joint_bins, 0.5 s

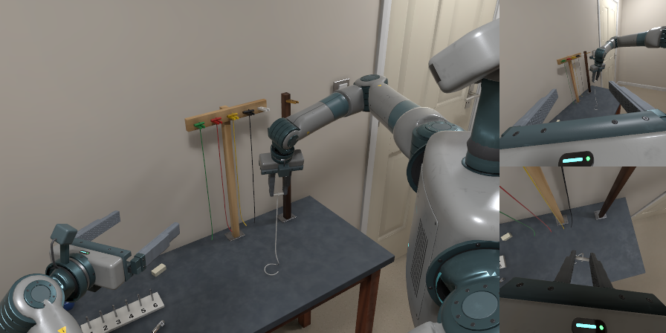R joints 88 77 -98 128 -114 92 119, 476 -490 310, 14 -31 -94, -92 -40 -1, 34. L joints 54 25 -25 89 -64 79 -48, 638 45 548, -12 -98 -16, -99 12 1, 128. Torso joints 871. Camera 257 592 1003, 24 -85 -48, -97 -25 -5

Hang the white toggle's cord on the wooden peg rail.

157 143 161 110 157 152 50 47 128 128 128 128 128 128 128 255 128
